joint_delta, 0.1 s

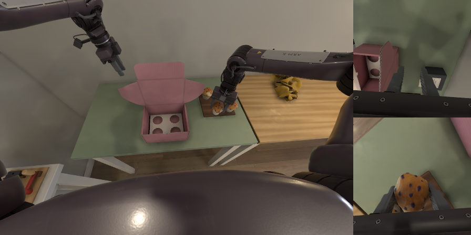R joints 106 47 -122 93 -70 13 -15, 499 -276 119, -5 4 -100, 52 86 1, 59. L joints 123 17 -138 59 -66 53 -140, 634 201 297, 0 -17 -99, 100 -1 0, 31. Torso joints 798. Base. Head -6 57. Camera 126 -9 645, 53 -5 -84, -10 -100 0

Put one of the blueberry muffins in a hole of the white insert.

R523496525587460488565498 L498497497495501503498500 B500500500
